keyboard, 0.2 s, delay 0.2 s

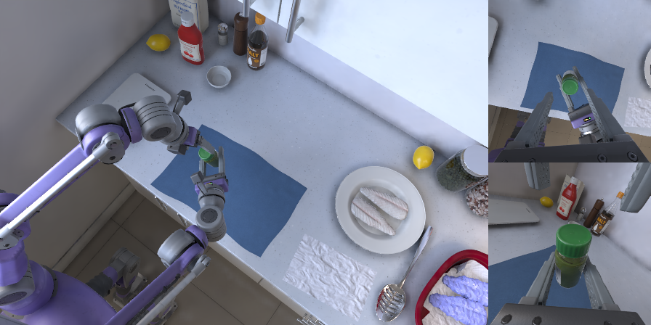R -63 997 423, -4 35 94, 95 -29 14, 42. L -93 887 391, 27 95 16, 94 -23 -24, 60. Camera 1108, 3 93 37, 100 -3 0

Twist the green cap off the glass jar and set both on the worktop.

R> x10 L> d5 f18 w3
